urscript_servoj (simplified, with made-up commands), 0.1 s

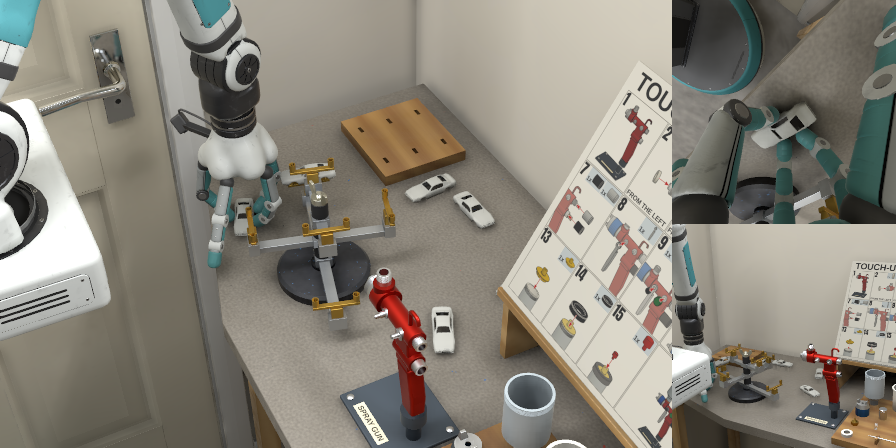R joints -25 32 131 0 17 48, 401 163 15, 0 0 -100, 92 -38 0, 28, tips 0 -22 147, 113 -37 129, 13 18 147, -12 17 147, -112 -36 130. Torso joints 759. Base. Camera 68 -989 1030, 28 70 -66, 91 -41 -4
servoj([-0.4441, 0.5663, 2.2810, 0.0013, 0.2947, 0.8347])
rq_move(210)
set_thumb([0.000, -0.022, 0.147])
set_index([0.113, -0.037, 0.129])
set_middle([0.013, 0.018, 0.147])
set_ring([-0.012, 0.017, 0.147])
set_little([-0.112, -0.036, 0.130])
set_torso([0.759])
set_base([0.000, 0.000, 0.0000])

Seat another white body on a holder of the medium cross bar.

servoj([-0.4451, 0.5711, 2.2804, -0.0021, 0.2909, 0.8385])
rq_move(238)
set_thumb([0.000, -0.011, 0.142])
set_index([0.107, -0.035, 0.134])
set_middle([0.008, 0.010, 0.143])
set_ring([-0.008, 0.011, 0.143])
set_little([-0.106, -0.034, 0.135])
